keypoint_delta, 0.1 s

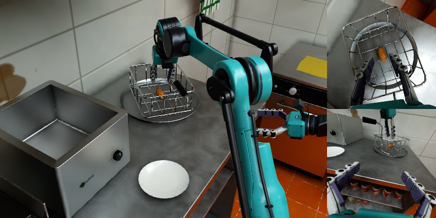R 313 658 876, -87 25 41, 45 8 89, 116. L 6 614 1080, -7 91 41, 98 0 18, 48. Camera 739, 1 57 82, 100 -2 0

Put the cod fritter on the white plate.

R500500500500500500500500500 L499549511496499499505499500
